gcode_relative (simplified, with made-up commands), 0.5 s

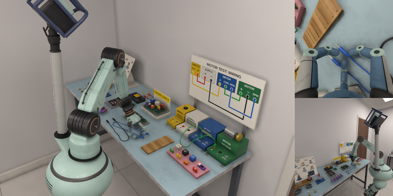R 364 110 16, 16 -51 -85, -26 80 -53, 26, tips 0 -21 133, 19 11 133, -18 11 133. Base. Camera -311 -998 998, 48 73 -48, 83 -56 -2

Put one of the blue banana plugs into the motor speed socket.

G91 G1 X0.4 Y-2.4 Z-8.9 A0.0 B0.0 C0.0 S26.1
